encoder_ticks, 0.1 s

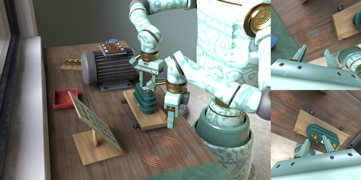R joints 94 4 -97 89 115 -100 77, 439 48 152, 0 0 -100, 64 -77 0, 44. L joints 49 52 -46 119 112 -130 -118, 421 268 131, 0 0 -100, -60 -80 0, 62. Torso joints 293. Base. Camera 789 1015 716, -25 -83 -49, -96 29 0
3116,2094,946,3064,3359,916,2921,44,2603,2642,1524,3399,3318,574,700,62,293,0,0,2048

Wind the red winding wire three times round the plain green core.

3135,2141,964,3115,3386,890,2847,34,2572,2611,1520,3382,3262,593,685,62,293,0,0,2048
